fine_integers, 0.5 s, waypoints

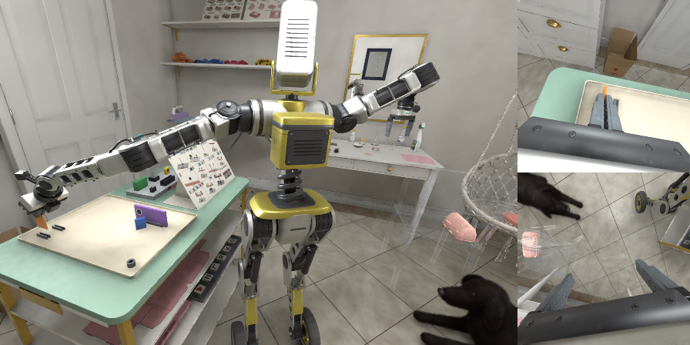R 192 -649 339, 0 0 -100, 0 100 0, 110. L 97 865 103, 37 56 -74, 83 -55 0, 3. Base. Camera -748 322 560, 90 -25 -37, -25 -97 4
19229,-64875,33868,3,31412,-6,11000,9696,86508,10256,-23368,-12563,-8923,260,0,0,0

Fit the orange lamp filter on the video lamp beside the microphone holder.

19219,-64904,33844,5,31414,1,11000,20952,77479,21707,-27451,-5713,-10478,0,0,-4,-4
